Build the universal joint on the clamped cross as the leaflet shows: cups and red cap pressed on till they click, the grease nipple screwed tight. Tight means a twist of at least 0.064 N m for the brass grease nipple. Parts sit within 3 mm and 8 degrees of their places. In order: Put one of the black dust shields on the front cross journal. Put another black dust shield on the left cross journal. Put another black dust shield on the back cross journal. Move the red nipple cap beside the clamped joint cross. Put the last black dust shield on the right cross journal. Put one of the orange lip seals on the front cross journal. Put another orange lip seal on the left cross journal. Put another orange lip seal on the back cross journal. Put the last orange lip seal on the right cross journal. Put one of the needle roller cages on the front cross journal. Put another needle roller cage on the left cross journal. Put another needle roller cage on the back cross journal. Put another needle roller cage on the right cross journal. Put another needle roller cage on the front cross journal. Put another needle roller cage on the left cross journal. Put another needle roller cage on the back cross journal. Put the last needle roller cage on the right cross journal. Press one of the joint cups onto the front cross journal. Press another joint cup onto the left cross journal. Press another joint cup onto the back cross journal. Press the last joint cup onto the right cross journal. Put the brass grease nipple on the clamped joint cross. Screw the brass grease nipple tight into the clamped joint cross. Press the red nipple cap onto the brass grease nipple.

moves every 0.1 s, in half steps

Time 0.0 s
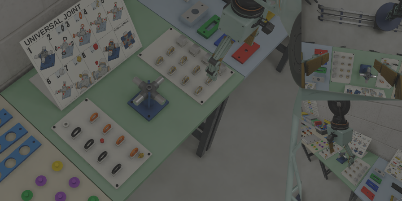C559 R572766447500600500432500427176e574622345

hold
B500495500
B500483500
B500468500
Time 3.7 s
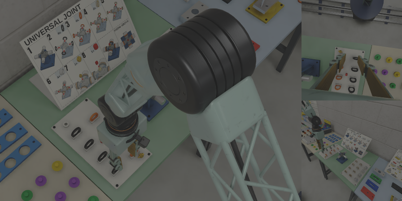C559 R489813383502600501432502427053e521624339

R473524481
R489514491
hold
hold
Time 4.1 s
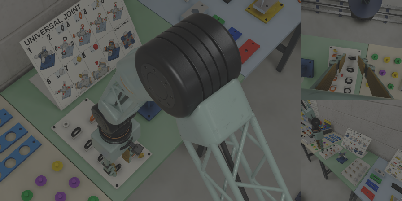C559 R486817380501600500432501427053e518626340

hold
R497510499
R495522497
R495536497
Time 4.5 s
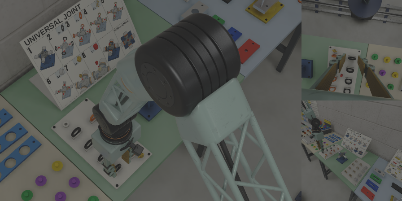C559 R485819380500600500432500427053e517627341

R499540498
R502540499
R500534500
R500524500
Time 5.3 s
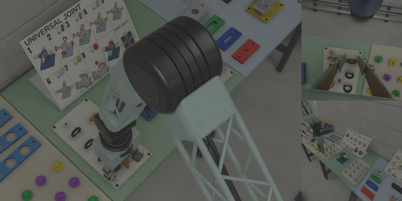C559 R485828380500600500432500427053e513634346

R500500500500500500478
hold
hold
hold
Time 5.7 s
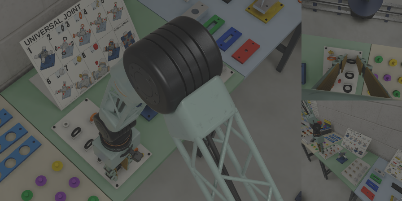C559 R485828380500600500432500427040e513634346

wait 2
R500492500
R501480502
R510462514
R524452530
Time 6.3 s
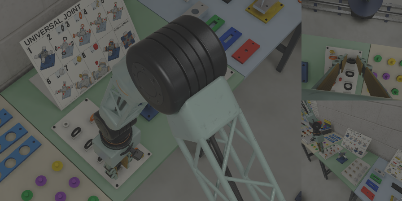C559 R486824381500600501432500427040e515631344

R549454556
R567460580
R579472593
R583480598
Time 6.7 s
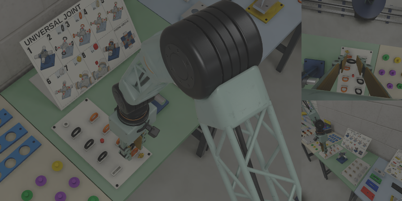C559 R496816393499600499432499426040e529627349

R583486600
R582490602
R579494599
R573496595
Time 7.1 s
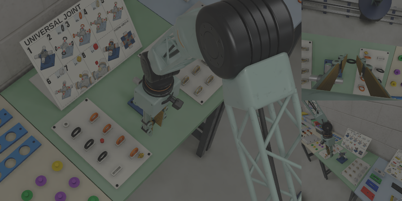C559 R515813416499600498432498427040e543629359

R562496584
R547496569
R531500551
R516500537
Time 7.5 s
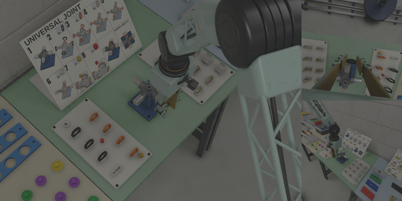C559 R526812431499600499432498427040e550633366

R505500517
hold
hold
hold
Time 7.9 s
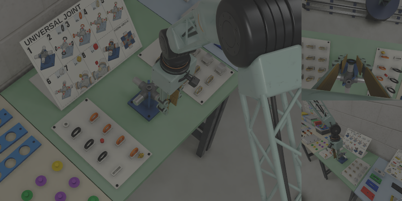C559 R527812433500600500432500426040e550634366

hold
R499500503
R497502503
R495502504
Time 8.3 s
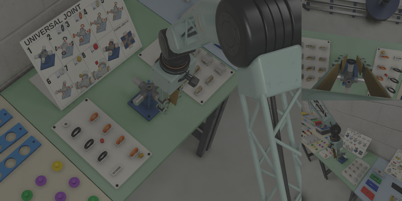C559 R526812433500600500432500427040e550634366

R492500507
R490500509
R488500510
R485500513
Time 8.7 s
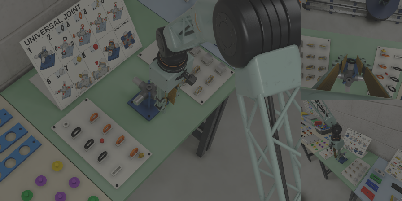C559 R525813435500600500432500427040e549635367

R482500516
R482502516
R484500515
R484500515
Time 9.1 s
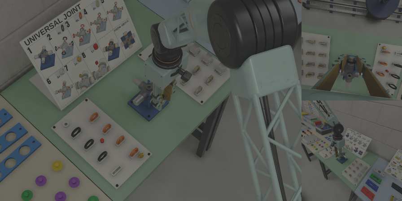C559 R521813438500600500432500427040e547637368

R487500512
R490500509
hold
hold
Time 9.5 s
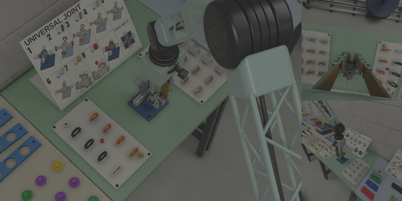C559 R519813440500600500432500427040e546638369

R498500501501500502515
R499500503500500500513
hold
R500500500
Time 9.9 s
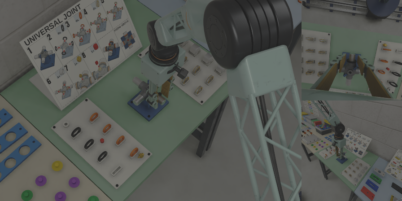C559 R519813441500600500432500426053e546638369

hold
hold
hold
R507484487
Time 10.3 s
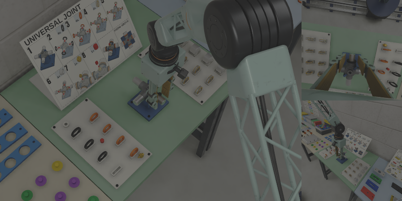C559 R519812440500600500432500427053e546638369

R509468474
R493450458
R468448445
R435456432
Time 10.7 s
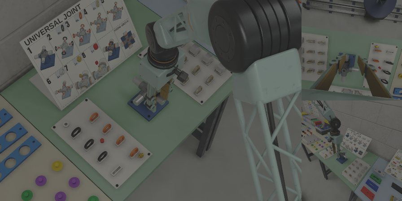C559 R517804433500600501432500427053e546630361

R413470422
R398494421
R397508419
R401524418
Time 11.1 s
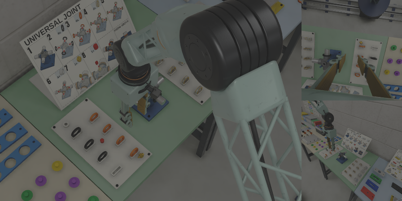C559 R495802414501600501432501427053e534625350

R404536415
R412546418
R423552421
R441554432
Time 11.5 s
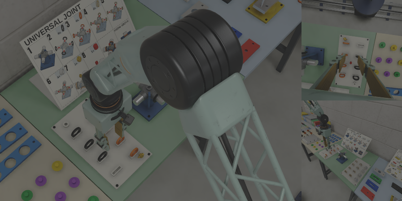C559 R478811397502600501432502427053e520629344

R456552447
R475542466
R485532479
R495516491
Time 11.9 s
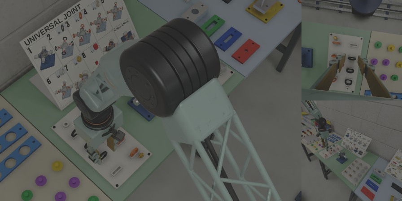C559 R473819391501600500432501427053e512633344

hold
R500500500
hold
hold
hold
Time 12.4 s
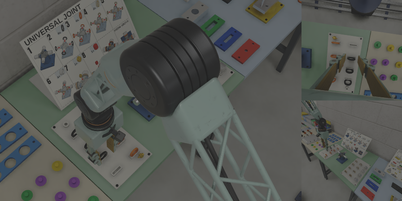C559 R473819391500600500432500427053e512634344

R500518500
R500534500
R498544501
R500536500
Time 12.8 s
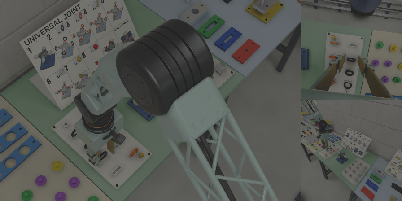C559 R473824391500600500432500427053e510638347

R500524500
R500514500
hold
hold
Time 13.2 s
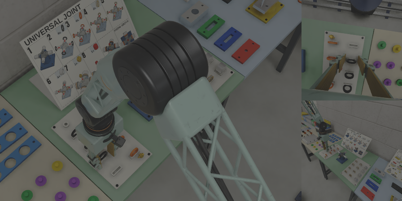C559 R473829391500600500432500427053e509640348

hold
R500500500501500502478
hold
R500500500500500500500
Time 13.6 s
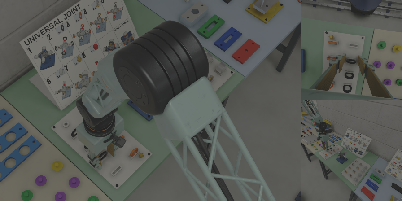C559 R473829391500600500432500427052e509640348

R500500500
hold
hold
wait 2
R500492500
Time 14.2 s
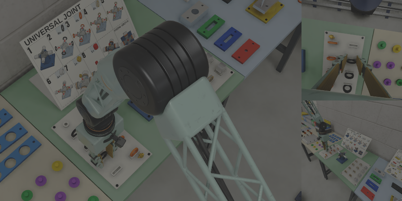C559 R473829391500600500432500427040e509640348

R501480502500502500500
R505462511500516500500
R512450524500534500500
R522446543498556501500
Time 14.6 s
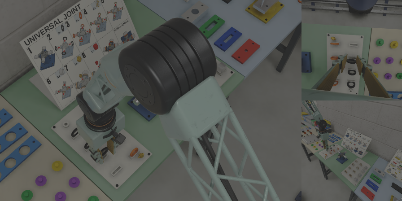C559 R474822393500600501424500435040e512635346

R532452561498572501500
R538464576499578498500
R540472582499580498500
R540480582502580499500
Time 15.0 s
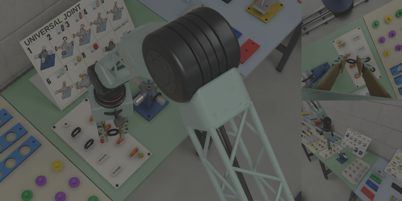C559 R481813407500600499401500485040e521633351

R540486582502578499500
R539488578504576499500
R536494575502574499500
R532500563502566499500
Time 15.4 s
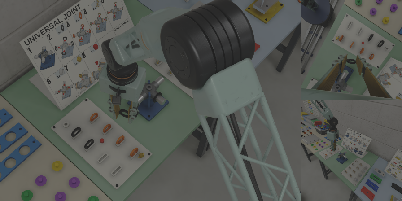C559 R489811424499600499408500540040e528636359

R527506552502554499500
R519510534504540499500
R510510520504526499500
R504508507504514499500
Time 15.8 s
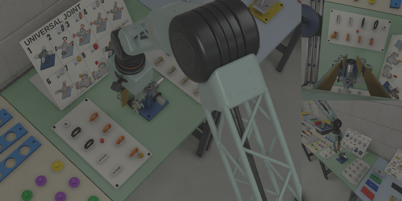C559 R493812431499600499424500565040e531640363

hold
R502500499
hold
hold
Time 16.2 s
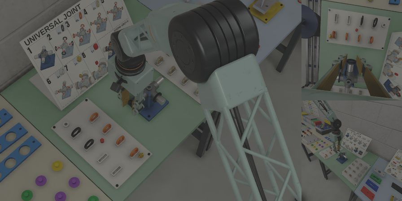C559 R494813432500600500427499568040e531640363

R503500503
R507500508
R509500510
R511500509
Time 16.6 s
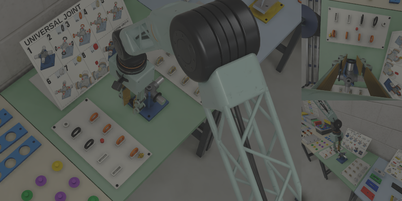C559 R495813433500600500427500568040e532640364

R512500513
R514500517
R515500516
R515500516
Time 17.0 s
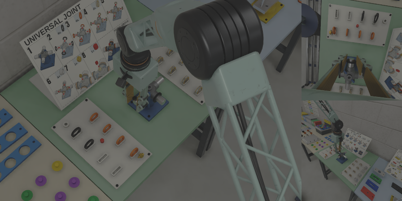C559 R498813436500600500427500568040e534641365

R516498518
R514500517
R510500512
R506500506
